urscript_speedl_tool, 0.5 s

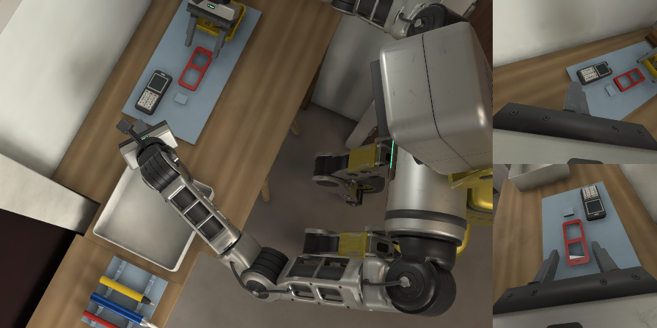R -112 1113 557, -32 68 -66, -90 0 43, 62. L -244 1074 345, -36 67 65, 87 0 49, 0. Base. Camera 1168, -1 97 23, 100 1 0

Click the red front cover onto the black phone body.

speedl(in_tool([-0.028, -0.001, 0.039, 0.00, 0.00, 0.00]), a=5) # right
rq_move(111) # right
speedl(in_tool([0.000, 0.000, 0.000, 0.00, 0.00, 0.00]), a=5) # left
rq_move(255) # left
set_base([0.000, 0.000, 0.000])
